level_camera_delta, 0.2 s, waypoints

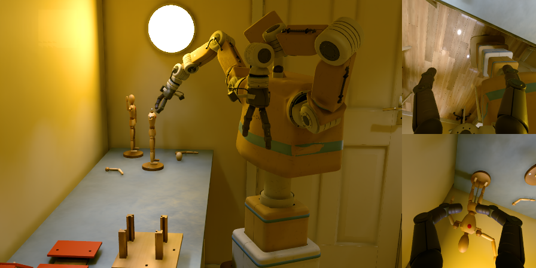R -221 435 2238, -54 83 12, 16 24 -96, 22, tips 0 -20 130, 0 19 131. L 161 324 1270, 0 100 0, -33 0 94, 126, tips 0 75 146, 0 -74 147. Base. Camera 660, 0 24 97, 100 -1 0

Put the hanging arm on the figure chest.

R528534502501492472499t500500500i500500500 L500500500500500500500 B500500500
